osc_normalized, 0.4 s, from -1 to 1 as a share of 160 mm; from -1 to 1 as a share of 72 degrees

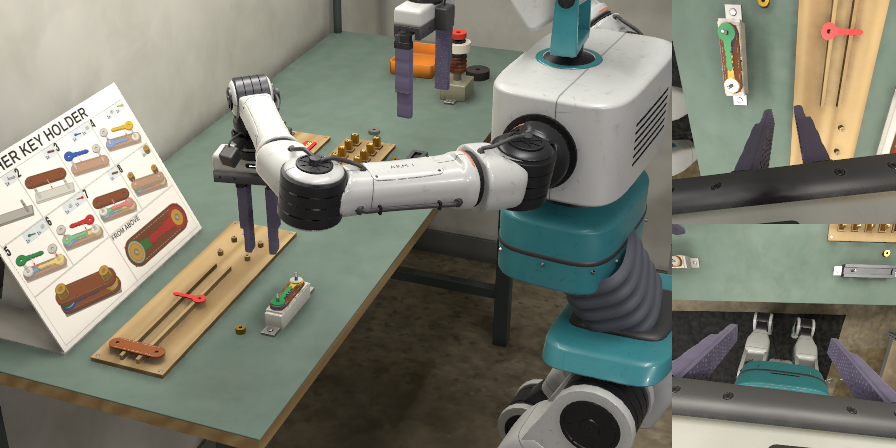R 304 27 267, 0 0 -100, 0 -100 0, 128. L 467 287 71, -1 0 -100, 96 29 -1, 29. Base. Camera -460 1591 963, 45 -75 -47, -86 -50 -3

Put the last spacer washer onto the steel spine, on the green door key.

[0.000, 0.000, 0.000, 0.000, 0.000, 0.000, -1.00, 0.456, -0.467, -0.030, 0.002, 0.001, 0.105, 0.55, 0.000, 0.000, 0.000]
